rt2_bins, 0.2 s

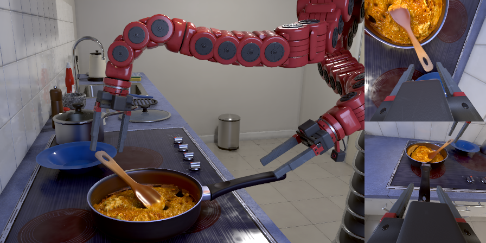R 121 522 1011, 62 57 -53, 68 -74 0, 62. L 503 665 1028, 5 24 -97, 43 87 24, 60. Camera -96 1245 1315, 52 -81 -26, -84 -54 0

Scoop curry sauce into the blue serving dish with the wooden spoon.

0 131 131 115 128 128 128 57 126 127 112 126 132 125 64
